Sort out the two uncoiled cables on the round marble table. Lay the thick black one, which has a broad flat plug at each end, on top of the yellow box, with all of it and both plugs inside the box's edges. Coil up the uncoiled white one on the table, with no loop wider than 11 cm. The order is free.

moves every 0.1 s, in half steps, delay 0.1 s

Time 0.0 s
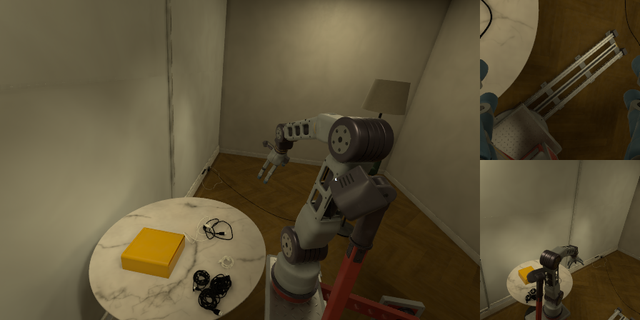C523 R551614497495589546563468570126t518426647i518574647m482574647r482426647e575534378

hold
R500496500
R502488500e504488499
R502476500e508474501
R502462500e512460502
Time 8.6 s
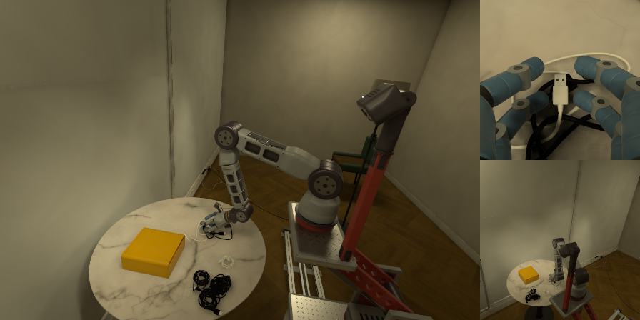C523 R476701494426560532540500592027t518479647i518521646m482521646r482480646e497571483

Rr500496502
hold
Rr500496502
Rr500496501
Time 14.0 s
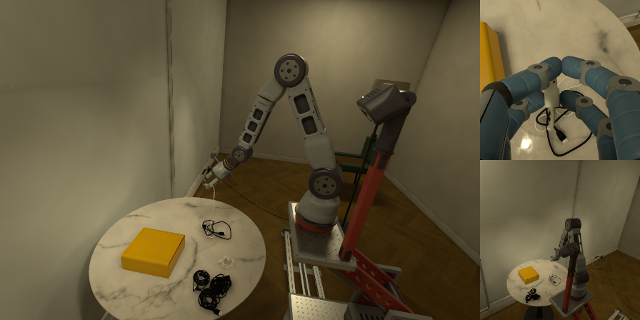C523 R474630494441577523537500593000t518496646i518508647m482506647r482478647e556497461

R500376500500500500500t500503498
R500376498501500504500i500496498
R500376498
R498376498501500504500
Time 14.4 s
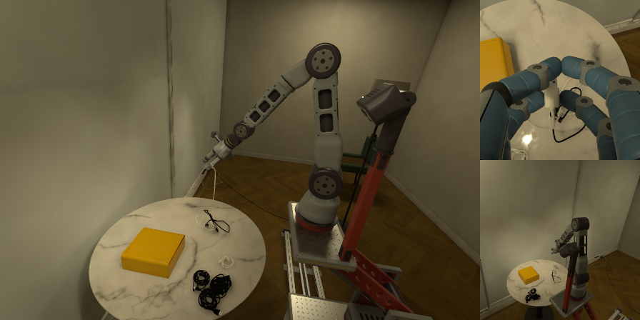C523 R474605494440577524537500593000t518495646i518508647m482506647r482478647e577490453

R496374499503500506500t500503499
R496376499503500506500
R494376497503498508500
R491376495503498510500
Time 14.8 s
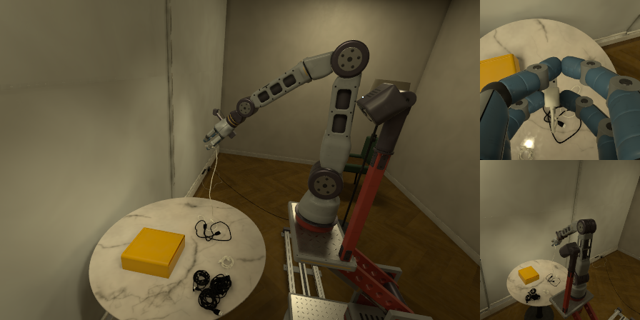C523 R473580494438574525537500593000t518495646i518508646m482506647r482478647e593489446

R489376491504498512500
R486376490504496512500
R484378488504496512500t500502498
R480378489503496510500
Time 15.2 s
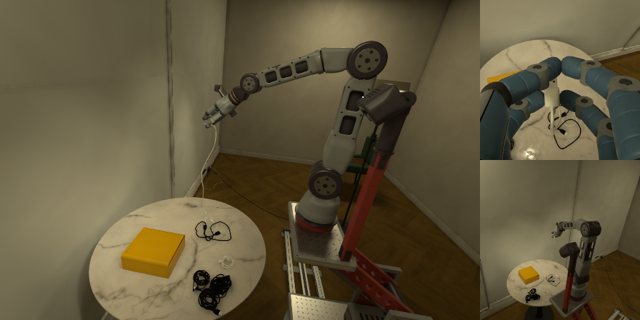C523 R471554492432569526535500594000t518495646i518508646m482506647r482478647e601489443

R478378487503496510500
R476380485504494512500i500497499
R473382481504494512500t500503499
R471380482504494512500
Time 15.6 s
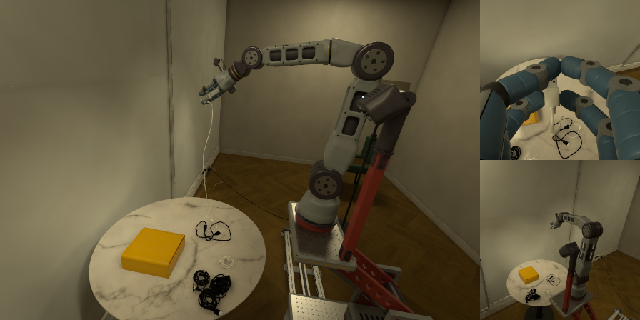C523 R467532490427564525533500594000t518495645i518508646m482506647r482478647e603489443

R469380480504494512500
R469382482504494512500
R467382480504494512500
R469392482504494512500
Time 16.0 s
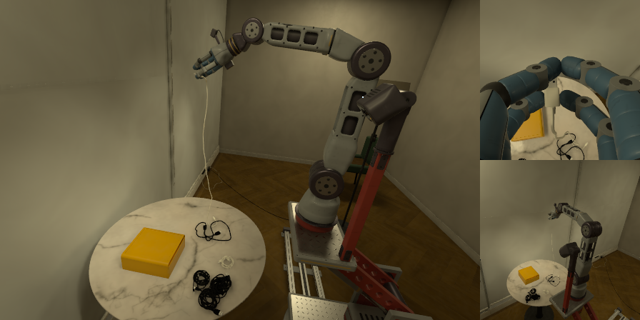C523 R460508486422557524529500596000t518495645i518508646m482506647r482478647e600489444

R480434489
R493476495
hold
R500500500
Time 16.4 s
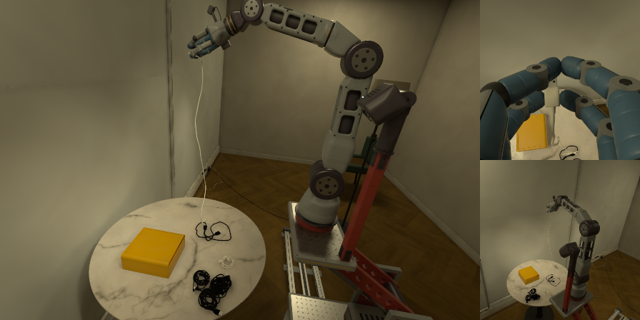C523 R456493484418553523527500596000t518495645i518508646m482506647r482478647e596489445

hold
hold
hold
R458530500502496498500
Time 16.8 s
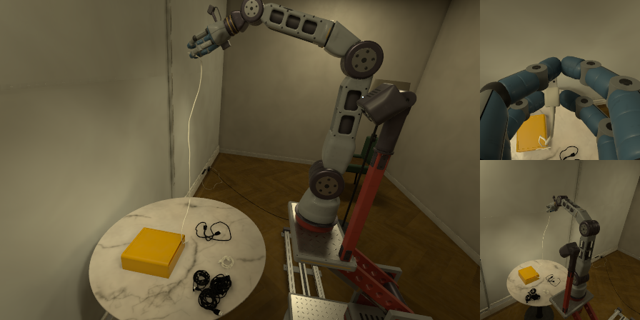C523 R456493484418553523527500596000t518495645i518508646m482506647r482478647e596489445

R415562497502492498500
R387586499501492496500
R397580500504494497500
R397586502504494497500
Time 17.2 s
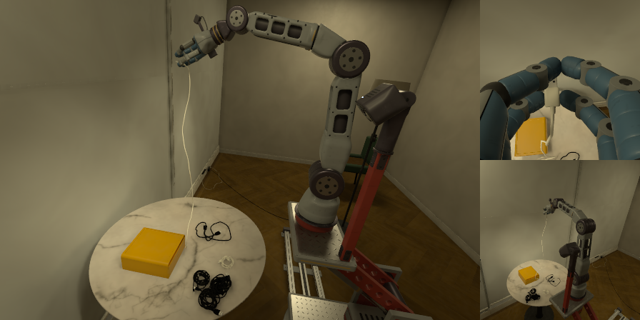C523 R440505483419555520522498597000t518495645i518508646m482506647r482478647e580489449

R402594503504494497500
R410598508503494495500
R417604513503496495500
R424608518503498495500
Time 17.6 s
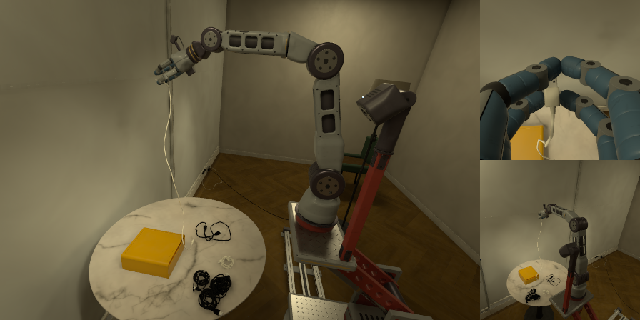C523 R421525484420557518518495598000t518495645i518508646m482506647r482478647e563494453

R431610524501500494500
R440614532493506495500
R449616541486514498500
R458618550480520499500
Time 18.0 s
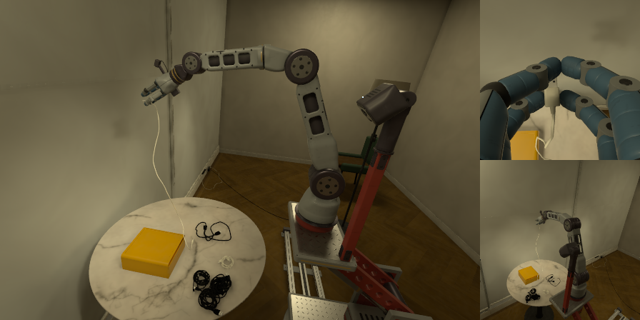C523 R407548490422560518520496598000t518495645i518508646m482506647r482478647e547500457

R467618555479522497500
R478616564479524495500t500502499
R487616566479526493500
R496614571479526493500
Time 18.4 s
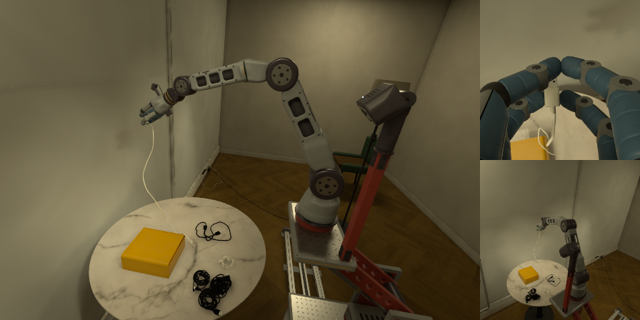C523 R402572501427565521535510593000t518495645i518508646m482506647r482478647e535508463

R504614572479526491500
R516612573479528491500
R526614571479530491500
R536612570477532491500
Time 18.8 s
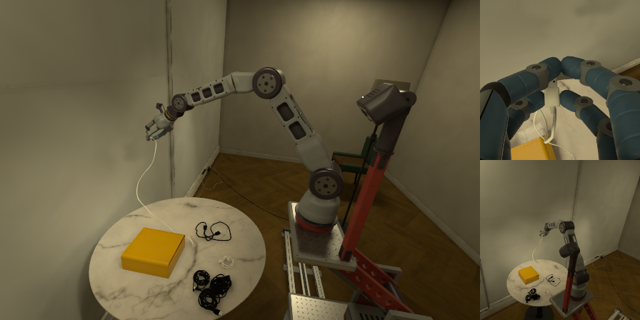C523 R403593514434572523551519584000t518495645i518508646m482506647r482478647e529514469

R541610567476534489500
R551610564476534489500
R558610559476534489500
R566608554476536487500
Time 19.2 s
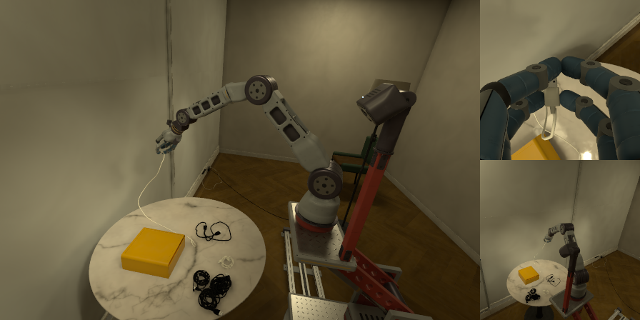C523 R413619529447581524572528563000t518495645i518508646m482506647r482478647e523523480

R567606547476536487500
R574606540476536487500t500503499
R579608534476536485500
R582606527477538483500
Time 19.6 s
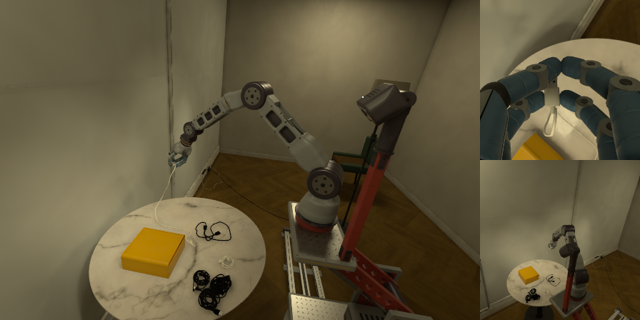C523 R428641539460589522588530538000t518495645i518508646m482506647r482478647e521530488

R584606521477538483500
R584604513479534481500
R586602506479532481500
R587602500481532482500
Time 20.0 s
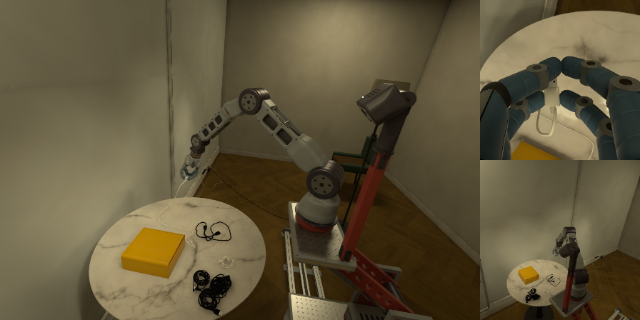C523 R444660542474595516596524513000t518495645i518508646m482506647r482478647e520535493

R590602494484532484500
R591600484486532486500
R594596477486530488500
R599588468488530487500
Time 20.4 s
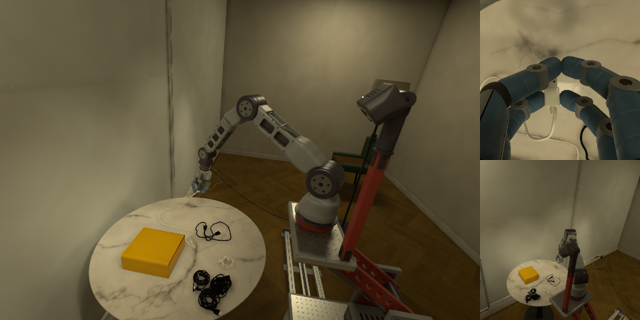C523 R465683540489599508598512486000t518495645i518508646m482506647r482478647e518545501

R602580462488530489500
R602572452490530489500
R598562452490528489500
R566538467495518493500
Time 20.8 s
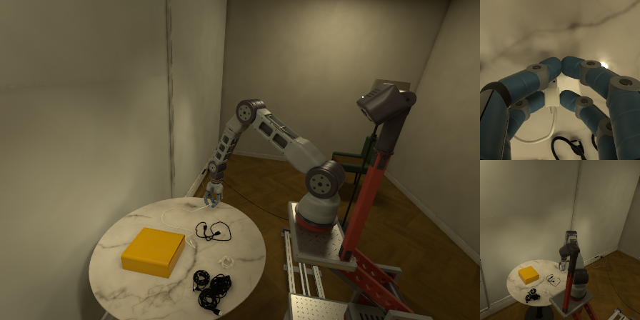C523 R485699531497600502594503465000t518495645i518508646m482506647r482478647e519549506

R527514488
R502500498500500498500
R498500500
hold
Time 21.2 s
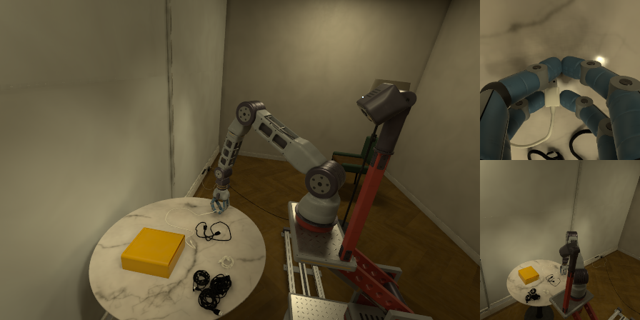C523 R491702528500600500592500460000t518495645i518508646m482506647r482478647e519550506

R500502500
R500514500
R500530500
R500534500
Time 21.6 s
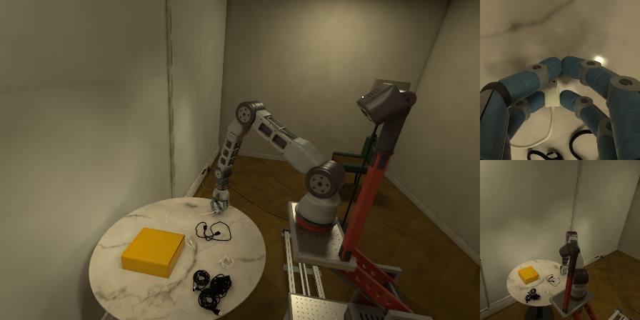C523 R491704528500600500592500460000t518495645i518508646m482506647r482478647e518552507

R500526500
R500522500t500502499m500494498
hold
hold
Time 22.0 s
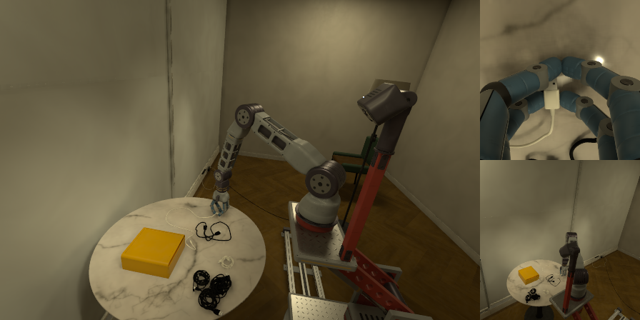C523 R491706528500600500592500460000t518495645i518508646m482505646r482478646e518553507

hold
Rt500496500i500502501m500500499r500504500
Rt500484501i500513502m500510501r500501500
Rt500476501i500521502m500518501r500497501
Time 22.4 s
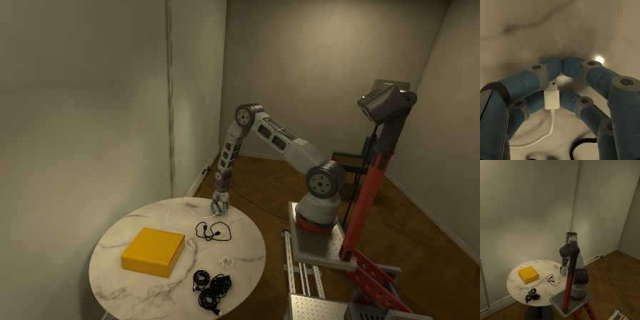C523 R491706528500600500592500460000t518495645i518508646m482505646r482478646e518553507

R500520500t500478501i500521502m500520501
Rt500482502i500521503m500520502r500494502
Rt500488502i500518503m500518502r500492503
Ri500517503m500516502r500491503
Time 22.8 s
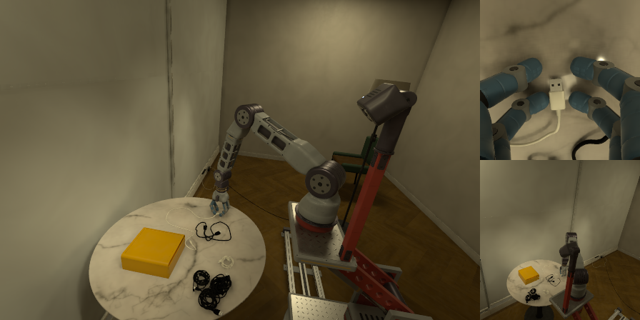C523 R491706528500600501592501460027t518476645i518519644m482518644r482481645e517554507

Rt500492502i500511503m500509503r500493503
Rt500503499i500495499m500492499r500505499
Rt500511497i500484495m500481495r500515495
Rt500516495i500478492m500476492r500520492
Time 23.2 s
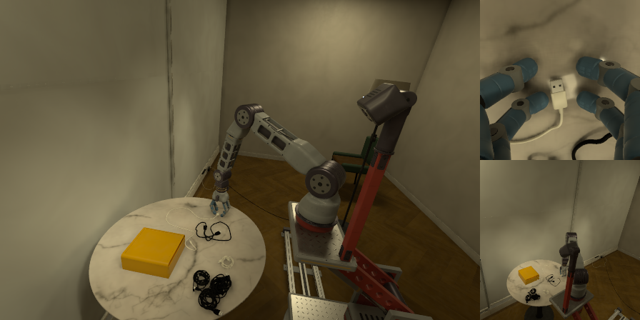C523 R491706528500600500592500460033t518473645i518522645m482523645r482480645e517554507

Rt500514497i500482494
Rt500508499i500493499m500488497r500512496
R506512497500500500500t500489505i500521508m500512505r500488505
R508502497510500513500t500487506m500515506r500485506
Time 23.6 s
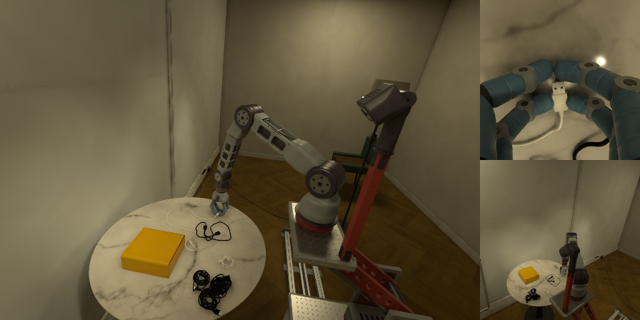C523 R491707529499600500592501460000t518487641i518502639m482513642r482486642e517554507

R509488495524500527500t500485506m500518506r500483506
R509464495524500527500i500513503m500518505r500485504
R505440495514498516500t500499500i500508502m500517504r500497500
R500446502t500502499i500502501m500505501r500503499
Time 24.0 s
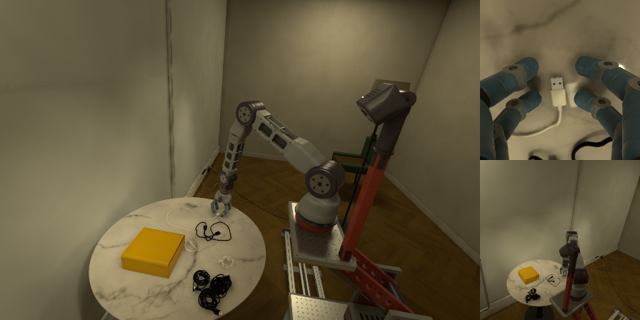C523 R491702528484598512590519461036t518472648i518525646m482529648r482470648e521545505

R500474500502500502500m500496499r500505498
Rm500493498r500504499
Ri500499499m500494498
Rt500501500
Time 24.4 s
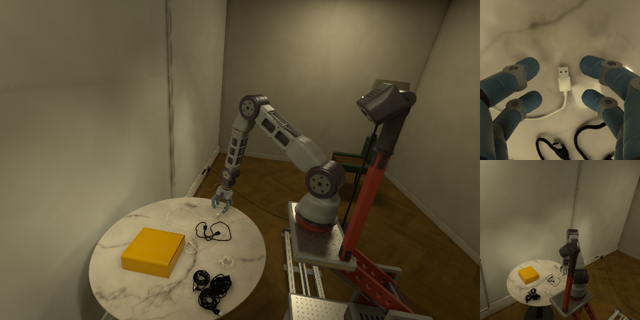C523 R491696528483597514590521462035t518474647i518526647m482529647r482474647e522543504

hold
Rm500499500
hold
hold
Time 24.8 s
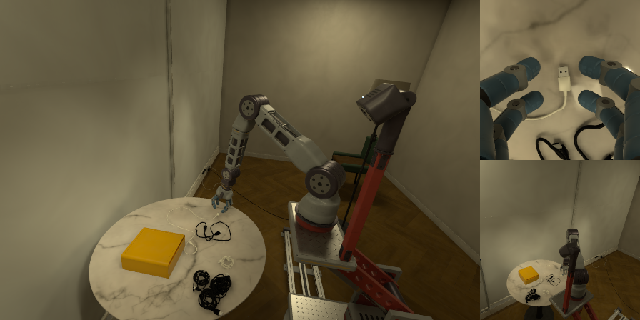C523 R491696528483598514590521462034t518475647i518525646m482526646r482475647e522543504

hold
hold
hold
hold
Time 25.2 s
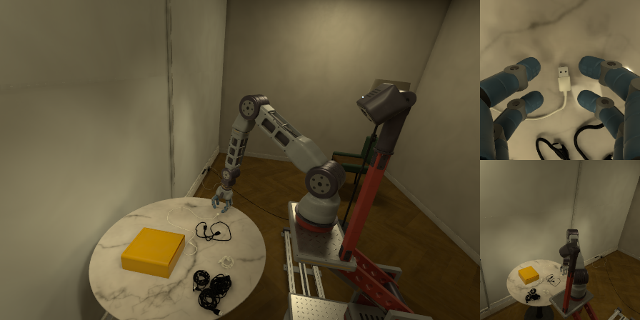C523 R491696528483598514590521462034t518475647i518525646m482525646r482475647e522543504

hold
hold
Rt500496501i500504501m500504501r500496501
Rt500485503i500518504m500517504r500483504
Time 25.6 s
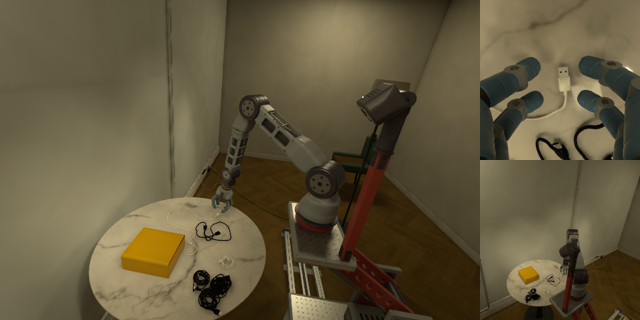C523 R491696528483598514590521462034t518475647i518525646m482525646r482475647e522543504

Rt500465503i500532503m500532503r500470503
Rt500458499i500537500m500537500r500459499
Rt500470497i500533497m500533497r500470497
Rt500485497m500521496r500479496
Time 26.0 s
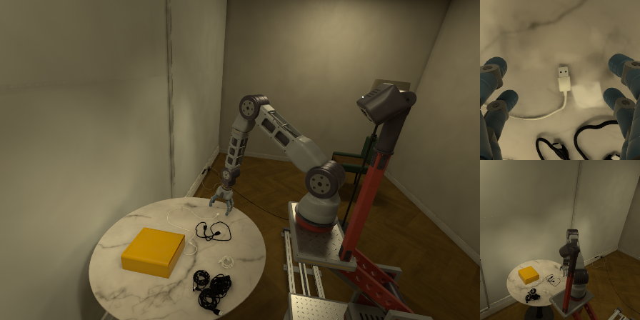C523 R491696528483598514590521462115t518432648i518564649m482564649r482435649e522543504

Rt500493498
Rt500495499
Ri500501499
Rt500501500m500499500r500501500
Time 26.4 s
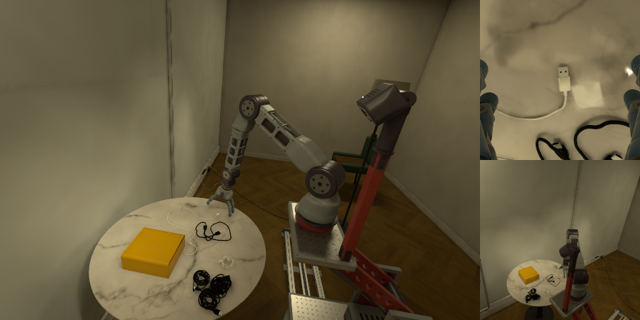C523 R491696528483598514590521462126t518425647i518573647m482574647r482427647e522543504

R492500483499484496500t500510500i500496500m500496500r500504500
R478502457501460492500t500513500i500493500m500492500r500507500
R469502438503444490500t500511500i500490500m500490500r500509500
R469500434503440490500t500508500i500490500m500490500r500510500
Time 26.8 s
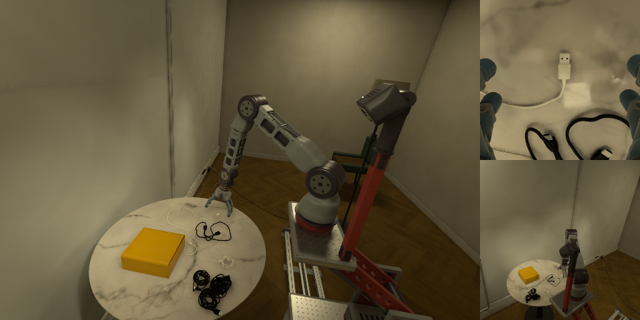C523 R488697521484598511597517484113t518437647i518566647m482566647r482434647e518543499

R471498433503440490500t500506500i500490500m500490500r500511500
R473500433503440490500i500490500m500489500r500511500
R477500433501440490500t500504500i500489500m500489500r500511500
R478500430501440490500t500505500i500489500m500489500r500511500
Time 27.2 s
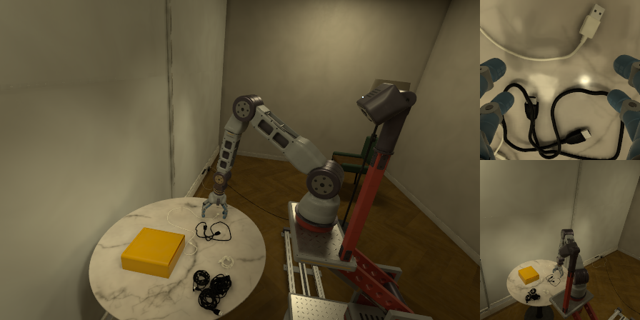C523 R482696508488599507596510525094t518444647i518554647m482553647r482447647e513542490

R480498430499440492500t500507499i500489498m500489496r500511497
R483498432499440492500t500508500i500489494m500489492r500511493
R483498434499440492500t500508500i500489489m500489488r500511489
R485498431501440492500t500508496i500490486m500490487r500510486
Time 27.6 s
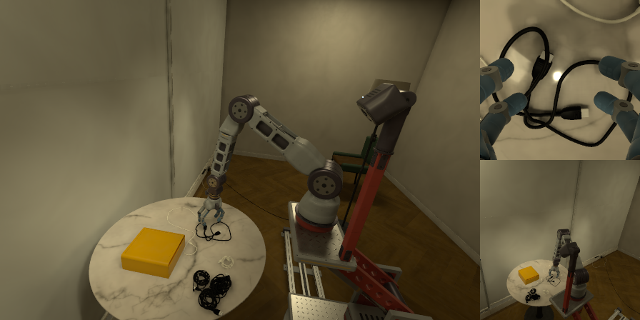C523 R479696495492600503581505559073t518452647i518541643m482540641r482460643e510542484

R487498433501442492500t500508493i500496493m500496493r500504493
R491498433499440492500t500508490i500496494m500496496r500503495
R491498435499440492500t500509488r500502498
R493496432499442492500t500504495
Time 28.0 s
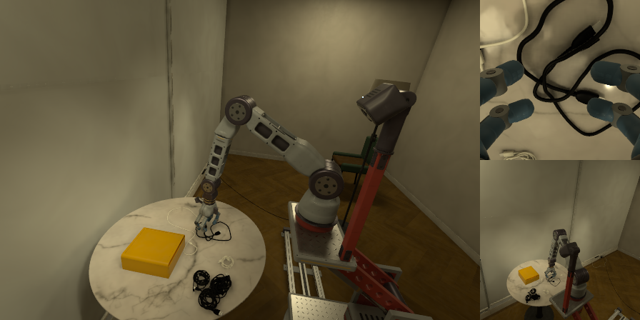C523 R477696480497600501545501589051t518464636i518532632m482532631r482468632e506541472

R495496452499458494500t500502496
R499498478497480496500t500502497
Rt500503498i500499500
R500500500500500500500t500503501i500494498m500494498r500506498
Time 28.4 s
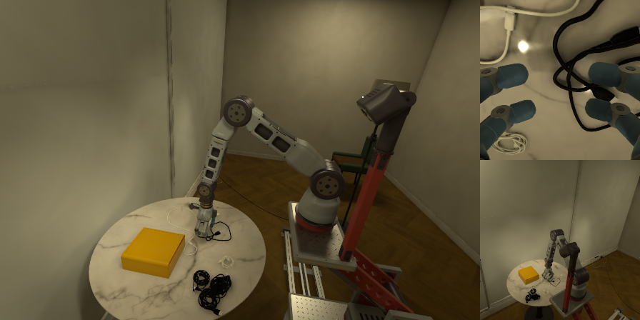C523 R476695474500600500527500596047t518468631i518531631m482531631r482469631e505541467

Rt500500501i500500499m500500499r500500499
Rt500501499i500501500m500501500r500499500
Rt500500498
R498506500500498500500t500501499i500500501m500500501r500500501
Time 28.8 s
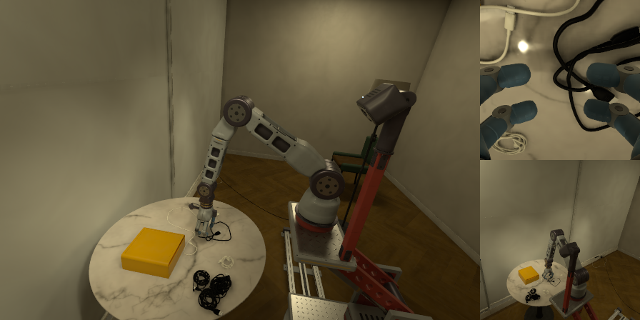C523 R476695474500600500527500596045t518469631i518530630m482530631r482470630e505541467

R496524503500490500500t500499500i500499500m500498500r500502500
R495542505500482500500t500503499i500494498m500493498r500507498
R495548507500478500500t500500499i500499500m500499500r500501500
R495542507500480500500t500502499m500501500
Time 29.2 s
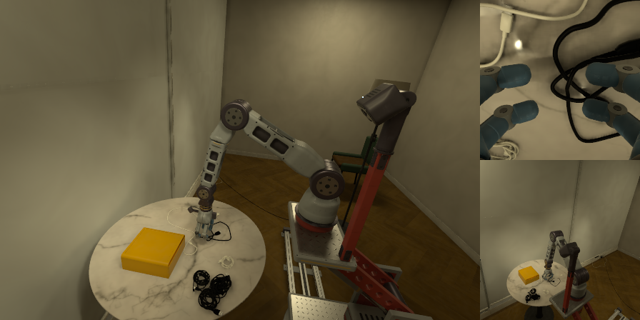C523 R476702474500600500517500599040t518470630i518527629m482526630r482474629e502547468

R497536505
R498532502t500501500
R498528500
R500524500
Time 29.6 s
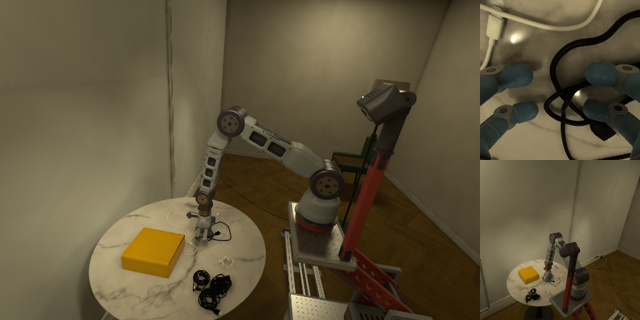C523 R475709475500600500512500599041t518471630i518529630m482529630r482472630e499553469

R500514500
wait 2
Rt500503501i500498501m500498501r500502501
Rt500506501i500496501m500496501r500504501
hold
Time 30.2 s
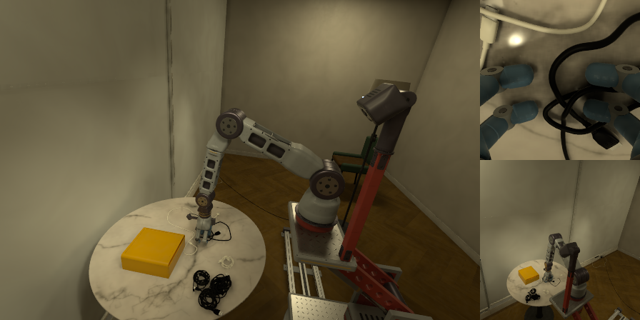C523 R475710475500600500512500599040t518472630i518528630m482528630r482472630e499554469

Ri500495500m500495500r500505500
Rt500502500i500495500m500495500r500505500
Ri500495500m500495500r500505500
Rt500502500i500495500m500495500r500505500
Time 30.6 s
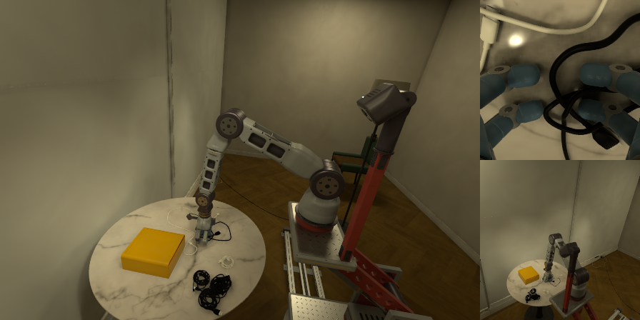C523 R475710475500600500512500599029t518477630i518522630m482522630r482477630e499554469

Rt500502500i500496500m500496500
Rt500503501i500496501m500496501r500504501
Rt500503501i500496501m500496501r500504501
Rt500504501i500496501m500496501r500504501
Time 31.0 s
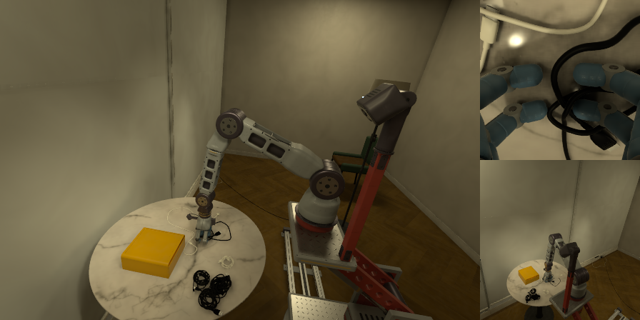C523 R475710475500600500512500599022t518480631i518518631m482519630r482481630e499554469

Rt500504500i500495500m500495500r500505500
Rt500504500i500495500m500495500r500505500
Rt500504500i500495500m500495500r500505500
Rt500503500i500495500m500495500r500505500
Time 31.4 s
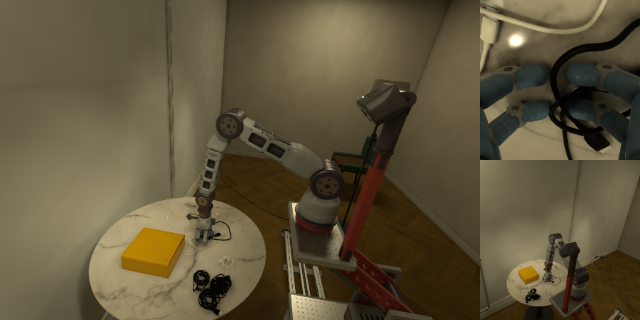C523 R475710475500600500512500599012t518485631i518513631m482515631r482482631e499554469

Rt500503500i500495500m500495500r500505500
Rt500504500i500495500m500495500r500506500
Rt500504500i500495500m500495500r500501500
Rt500504500i500494500m500494500
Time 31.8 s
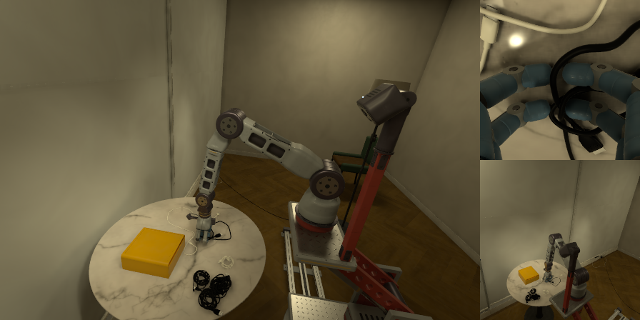C523 R475710475500600500512500599006t518488631i518510631m482512631r482483631e499554469

Rt500504500
Rt500504500i500494500m500494500
Rt500504500i500494500m500499500r500501500
Rt500504500i500494500
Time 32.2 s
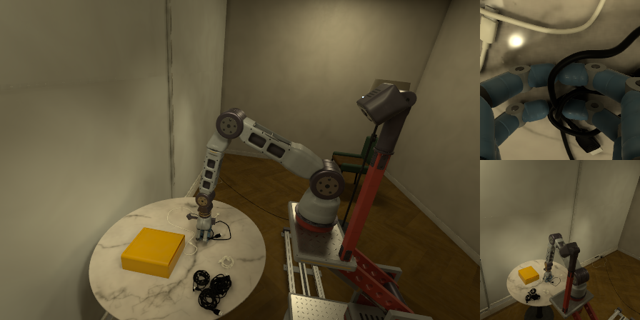C523 R475710475500600500512500599000t518492631i518505631m482508631r482482631e499554469

Rt500504499
Rt500505499i500495499
hold
Rt500505499
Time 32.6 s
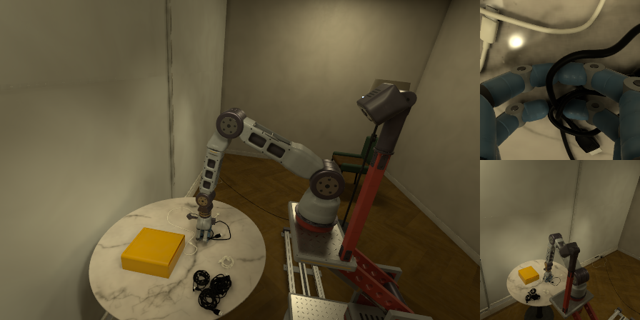C523 R475710475500600500512500599000t518493632i518505632m482509631r482481631e499554469

Rt500505499
hold
Rm500499499
Rt500506498
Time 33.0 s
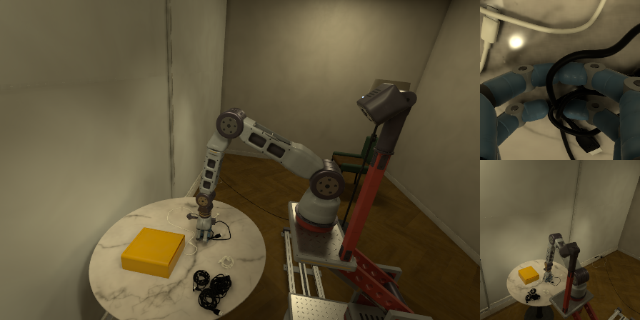C523 R475709475499600500512500599000t518494632i518505632m482509631r482481631e499554469

Ri500497498
hold
Rt500502498i500496498m500498499r500503499
Rt500505496i500490494m500492496r500509496
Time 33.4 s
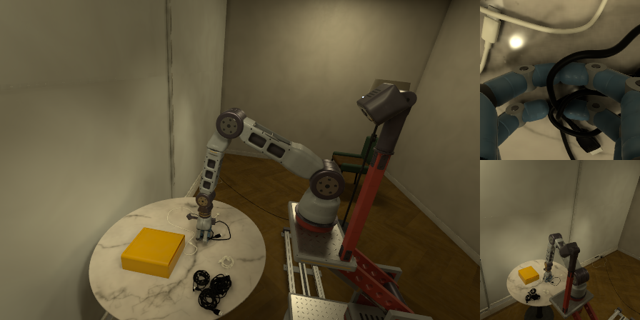C523 R475710475500600500512500599000t518495632i518506632m482510631r482481631e499554469

Rt500508494i500485491m500487493r500514493
Rt500510493i500483489m500486491r500516492
Rm500488493
Rr500513493
